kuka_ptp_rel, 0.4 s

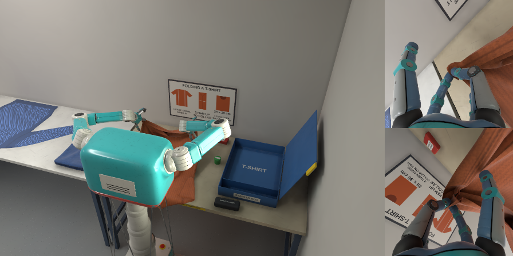R joints 86 46 -93 103 33 -65 7, 601 -156 231, 79 -1 -62, 0 100 -1, 0, tips 0 -5 124, 75 0 122, 0 8 123, -75 0 122. L joints 58 55 -61 108 -152 68 -18, 598 235 232, 78 -1 -62, -1 -100 1, 0, tips 0 14 120, 76 0 122, 0 5 121, -76 0 122. Torso joints 520. Base. Camera -1037 -691 1456, 77 26 -58, 31 -95 -1

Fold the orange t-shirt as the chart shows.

R: PTP_REL {A1 -0.31, A2 0.92, A3 0.09, A4 3.70, A5 -0.99, A6 -2.39, A7 1.61}
L: PTP_REL {A1 -1.17, A2 1.37, A3 0.23, A4 3.86, A5 -0.87, A6 1.76, A7 1.51}
SET_base({forward 16.0, left 0.0, turn_left 0.00})
